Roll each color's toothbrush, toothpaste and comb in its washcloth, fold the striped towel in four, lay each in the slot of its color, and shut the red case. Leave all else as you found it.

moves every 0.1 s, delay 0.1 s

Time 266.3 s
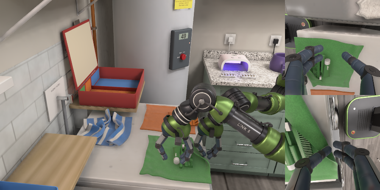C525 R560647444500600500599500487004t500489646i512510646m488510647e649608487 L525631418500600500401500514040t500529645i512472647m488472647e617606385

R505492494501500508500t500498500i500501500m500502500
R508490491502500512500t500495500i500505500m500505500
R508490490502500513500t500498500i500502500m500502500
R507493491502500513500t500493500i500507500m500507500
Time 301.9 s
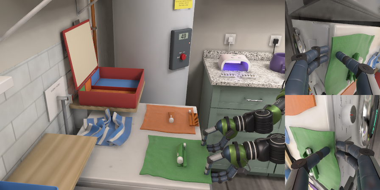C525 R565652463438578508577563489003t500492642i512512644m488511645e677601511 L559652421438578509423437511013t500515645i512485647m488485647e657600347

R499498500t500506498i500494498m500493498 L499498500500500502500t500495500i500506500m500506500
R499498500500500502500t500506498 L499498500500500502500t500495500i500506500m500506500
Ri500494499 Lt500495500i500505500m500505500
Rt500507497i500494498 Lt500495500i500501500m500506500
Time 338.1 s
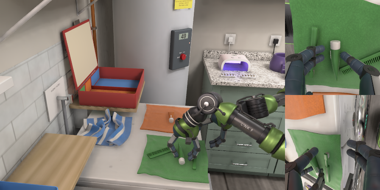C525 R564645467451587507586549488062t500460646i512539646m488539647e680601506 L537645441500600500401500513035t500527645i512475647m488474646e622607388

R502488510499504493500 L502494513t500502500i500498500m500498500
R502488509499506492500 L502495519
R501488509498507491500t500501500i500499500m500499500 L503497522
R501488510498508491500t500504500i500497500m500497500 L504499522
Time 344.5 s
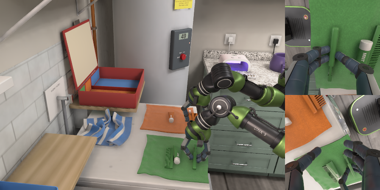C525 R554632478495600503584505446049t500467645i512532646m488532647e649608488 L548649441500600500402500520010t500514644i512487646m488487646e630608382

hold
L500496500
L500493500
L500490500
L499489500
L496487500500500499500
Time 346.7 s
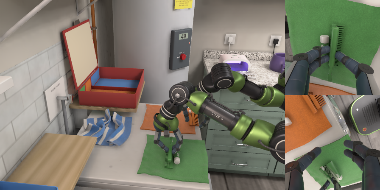C525 R554632478495600503584505446049t500467645i512532646m488532647e649608488 L524643444519598497403519515010t500514644i512487646m488487646e603600398

hold
L500502499
L499504499
L498506499
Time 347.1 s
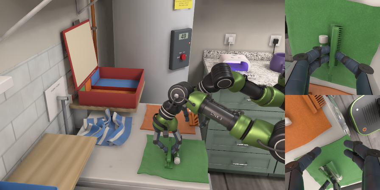C525 R554632478495600503584506446049t500467645i512532646m488532647e649608488 L524643444519598497403519515010t500514644i512487646m488487646e603600398

L499505500
L499505500
L500504500
L501504499
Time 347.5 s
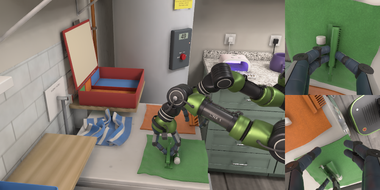C525 R554632478496600503584505446049t500467645i512532646m488532647e649608488 L523645444519598497403519515010t500514644i512487646m488487646e603600398

L501504499
hold
hold
hold
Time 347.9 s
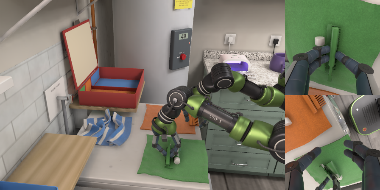C525 R554632478495600503584505446049t500467645i512532646m488532647e649608488 L523647444519598497403519515010t500514644i512487646m488487646e603600398

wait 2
L500500500t500496499i500504499m500504499
L500500501t500499500i500501500m500501500
Lt500501500i500499500m500499500
L500499500t500502500i500498500m500498500
hold
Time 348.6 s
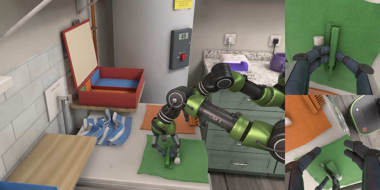C525 R554632478495600503584505446049t500467645i512532646m488532647e649608488 L523647444519598497403519515013t500516645i512486646m488486646e602600398

hold
Lt500502500i500496500m500497500
L500499500t500503500m500496500
Lt500504500i500495500m500495500
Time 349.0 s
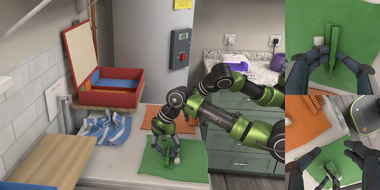C525 R554632478495600503584505446049t500467645i512532646m488532647e649608488 L523647444519598497403519515018t500518645i512483646m488483646e602600398

L499499500500500499500t500504501
L499499500500500498500t500504501i500496500m500496500
L498498500499500495500
L498498501499500492500t500503500i500497500m500497500
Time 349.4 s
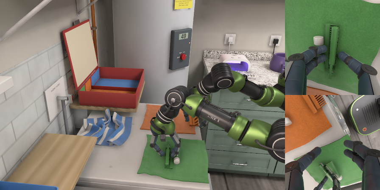C525 R554632478495600503584505446049t500467645i512532646m488532647e649608488 L522647444521598497403521515027t500522646i512478646m488478646e601599399

L498497502498499488500
L498498502498499485500t500502500
L498497503498499485500i500499500
L499497503498499487500
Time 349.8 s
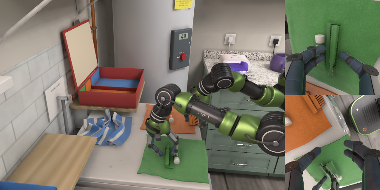C525 R554632478495600503584505446049t500467645i512532646m488532647e649608488 L522646445537593495408537513031t500525645i512477646m488477646e592594403

L501498503499499491500
L503499503499500494500
L505500502500500496500
L506501502
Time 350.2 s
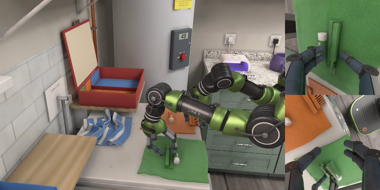C525 R554632478495600503584505446049t500467645i512532646m488532647e649608488 L522646446545589494412546512031t500525645i512476646m488476646e588591405

L507501500
L508500499
L509499499
L510499499
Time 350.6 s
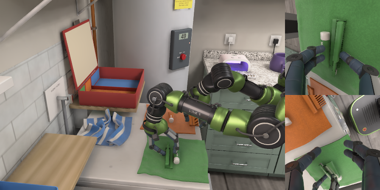C525 R554632478496600503584505446049t500467645i512532646m488532647e649608488 L525646446546589494412546512032t500525645i512476646m488476646e589592404

L509499499
L507499499t500501500i500499500m500499500
L504498499500500502500
L501495498500500504500t500502500i500498500m500498500
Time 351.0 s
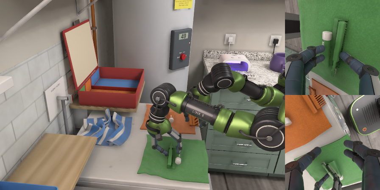C525 R554632478495600503584505446049t500467645i512532646m488532647e649608488 L527646446546589494412546512033t500526646i512476646m488476646e591594404

L500492498501500507500
L499489497502500509500t500502500i500497500m500497500
L501489496502500511500t500502500i500498500
L503488493501500511500t500503500i500497500m500497500
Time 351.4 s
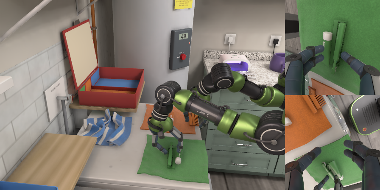C525 R554632478496600503584505446049t500467645i512532646m488532647e649608488 L526643445536593495408537513038t500528646i512473647m488473646e596596402

L506488491501500512500
L508487488501500512500t500503500i500497500m500496500
L510486486502500514500m500497500
L511486485502500513500t500502500i500498500
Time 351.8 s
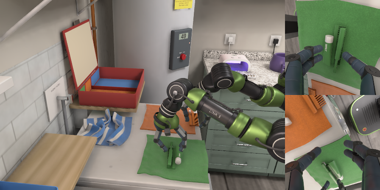C525 R554632478496600503584505446049t500467645i512532646m488532647e649608488 L528639442522598497403522513044t500531646i512470647m488470647e604601397

L508490489502500510500
hold
hold
L501500500
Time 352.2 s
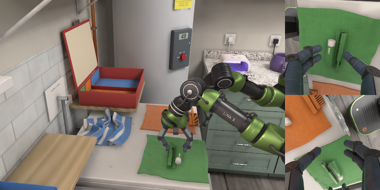C525 R554632478495600503584506446049t500467645i512532646m488532647e649608488 L530636439513599499402513514046t500532646i512469647m488469647e610603394

hold
R501500499t500499500i500501500m500501500 L503499499500500501500t500502500i500498500m500498500
R503501494502496503500 L510500493500500506500
R505503488503492506500t500497500i500503500m500503500 L518500486501500511500t500503500i500497500m500497500
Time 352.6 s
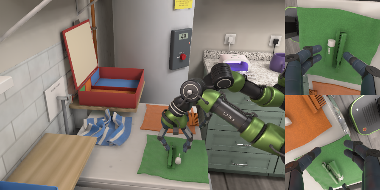C525 R554632477495600503584506447050t500466645i512533646m488533647e650608488 L530636439511599499402511514048t500533646i512468647m488468647e611604393

R507505484504490508500t500498500 L525501481502500514500
R508507483504489509500t500497500i500503500m500503500 L527501480502500515500t500503500i500496500m500497500
R508508484504490509500 L526502480502500515500i500497500
R507509486504490509500t500498500i500502500m500502500 L524504482501500515500t500503500i500497500m500497500
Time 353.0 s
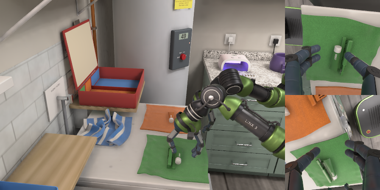C525 R556635472484598507589517459055t500463645i512536646m488535647e657607491 L538637432494600501401494514054t500536646i512465647m488465646e627608383

R508509488503490509500m500502500 L523505484502500515500
R508510489503491509500t500498500i500502500m500502500 L522505486502500514500t500502500i500498500m500497500
R509510490503491509500 L522505487502500513500m500498500
R510511491503492509500i500502500m500502500 L522506488501500513500t500502500i500498500m500498500
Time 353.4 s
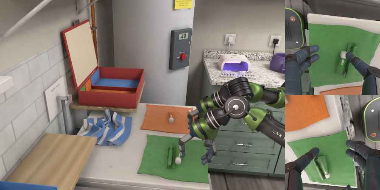C525 R558638468473596509591529470059t500461645i512537646m488537647e665606495 L546639427477597503404477513059t500538646i512463647m488463646e642607372

R511512492502492510500 L522508489501500513500
R511513493502492510500t500499500 L522510491502500513500
R513515494502492511500 L522513492502500513500
R513516494502493511500t500499500i500501500m500501500 L522516492502500512500t500501500i500499500m500499500
